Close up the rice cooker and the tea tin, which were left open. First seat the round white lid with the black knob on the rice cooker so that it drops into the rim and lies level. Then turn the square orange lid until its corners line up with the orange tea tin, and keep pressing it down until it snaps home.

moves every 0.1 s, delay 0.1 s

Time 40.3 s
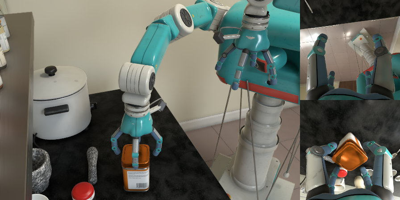C534 R491630384498600495497495400084t500451623i549500623m500549623r451500623e517568454 L561586411500600501417499556126t500573623i573500623m500427623r427500623e628546389

R498506500501499500500m500496500
R499505500t500505500i495500500m500496500
R501501500t500505500i495500500m500495500r505500500
R501499501t500505500i495500500m500495500r505500500
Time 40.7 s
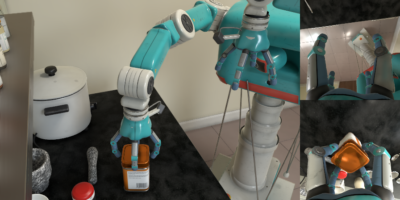C534 R490632384498600496498496400075t500456623i544500623m500545623r455500623e518571453 L561586411500600501417499556126t500573623i573500623m500427623r427500623e628546389

R500499501t500501500i498500500m500499500r502500500
Rt500511498i484500497m500484497r516500497
Rt500521495i469500491m500469491r531500491
Rt500528491i460500484m500460485r540500485
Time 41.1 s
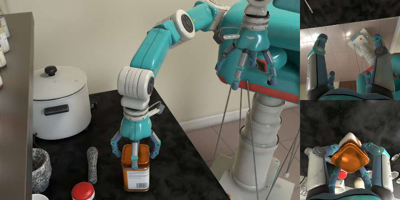C534 R490632384498600496498496400072t500458623i542500623m500543623r457500623e518572453 L561586411500600501417499556126t500573623i573500623m500427623r427500623e628546389

Ri461500485m500461486r539500486
Rr538500486
R500500500
R500503500
R501506501
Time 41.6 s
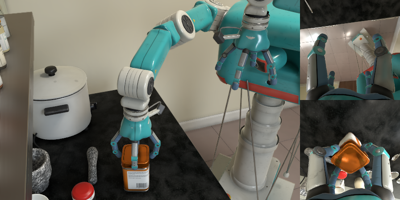C534 R490633384498600496498496400071t500459622i542500623m500543623r458500623e518572453 L561586411500600501417499556126t500573623i573500623m500427623r427500623e628546389

R501509501
R501510501
R501510501
hold
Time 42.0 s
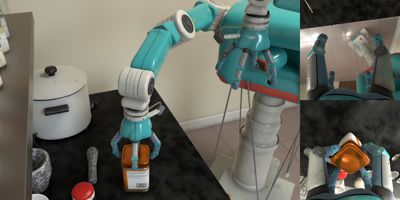C534 R490633384497600496498496400071t500459622i542500622m500543623r458500623e518572453 L561586412500600501417499556126t500573623i573500623m500427623r427500623e628546389

hold
R500513501
R500516501
R501517501
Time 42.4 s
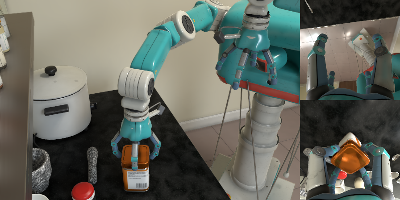C534 R490633384497600495498495400071t500459622i542500622m500543623r458500623e518573453 L561586412500600501417499556126t500573623i573500623m500427623r427500623e628546389

R501516501
R500511501
R500507501
R501503501
R501500501
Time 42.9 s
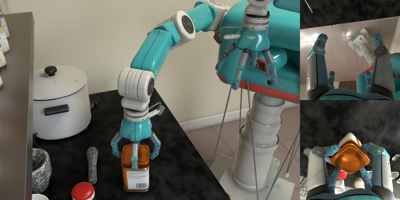C534 R490633384498600496498496400071t500459622i542500622m500543623r457500623e518572453 L561587412500600501417499556126t500573623i573500623m500427623r427500623e628546389

R500498501
R500497501
hold
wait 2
Rt500514498i479500496m500479496r521500496
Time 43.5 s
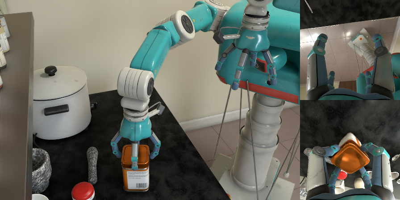C534 R490633384498600496498496400071t500459622i542500623m500543623r458500623e518572453 L561586411500600501417499556126t500573623i573500623m500427623r427500623e628546389

R501499501t500501500i499500500m500499500r501500500
Rt500499500i501500500m500501500r499500500
Rt500498500i502500500m500502500r498500500
R500498500t500497500i503500500m500503500r497500500
R500497500t500492500i508500500m500507500r493500500
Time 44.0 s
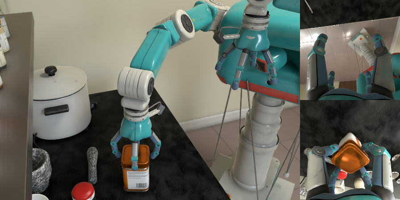C534 R490633384498600496498496400076t500456622i544500623m500546623r455500623e518572453 L561586411500600501417499556126t500573623i573500623m500427623r427500623e628546389

R501492501t500484500i516500500m500515500r485500500
R502485502t500485500i515500500m500514500r485500500
R502475504t500490500r490500500
R503468507
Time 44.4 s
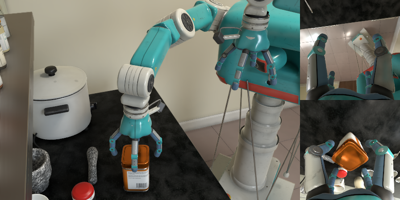C534 R490629384498600496498496400106t500441623i559500623m500560623r441500623e517568454 L561586411500600501417499556126t500573623i573500623m500427623r427500623e628546389

R506464512
R508465517
R508472517
R507481514
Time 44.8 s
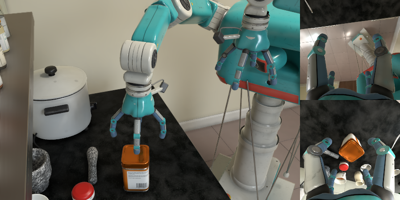C534 R492616388497600496498496400110t500438623i561500623m500562623r438500623e515555460 L561586411500600501417499556126t500573623i573500623m500427623r427500623e628546389

R504490507
hold
hold
hold
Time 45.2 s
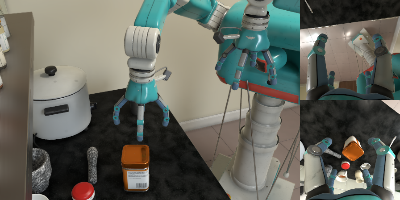C534 R494611392497600496498496400110t500438623i561500623m500562623r438500623e514549464 L561586411500600501417499556126t500573623i573500623m500427623r427500623e628546389

hold
hold
hold
hold
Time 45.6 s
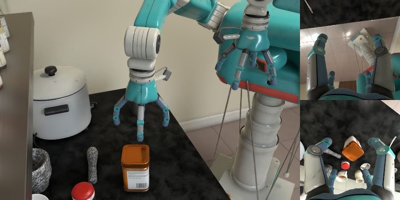C534 R494611392498600496498496400110t500438623i561500623m500562623r438500623e514549464 L561586411500600501417499556126t500573623i573500623m500427623r427500623e628546389

hold
hold
hold
hold
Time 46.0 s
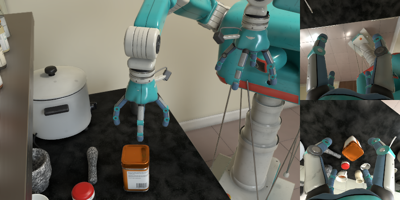C534 R494611392498600496498496400110t500438623i561500623m500562623r438500623e514549464 L561586411500600501417499556126t500573623i573500623m500427623r427500623e628546389

done
